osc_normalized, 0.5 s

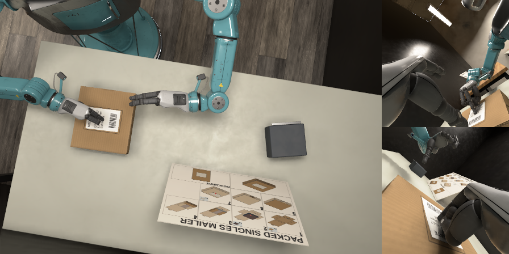R 524 -62 49, 42 42 -81, 56 58 59, 0, tips 21 44 80, 17 47 124, 6 43 74. L 533 120 162, -18 -81 -56, 12 55 -83, 96, tips 15 11 123, 22 -105 124, 4 -106 126. Base. Camera 723 210 1160, -7 2 -100, 29 96 0

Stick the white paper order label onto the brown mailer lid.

[0.081, 0.171, 0.119, -0.028, 0.035, 0.001, 1.00, 0.000, 0.000, 0.000, 0.001, 0.000, 0.000, 0.000, 0.000, 0.000, 0.000, 0.000, 0.000, 0.000, 0.000, 0.000, -1.00, 0.000, 0.000, 0.000, 0.000, 0.000, 0.000, 0.000, 0.000, 0.000, 0.000, 0.000, 0.000]
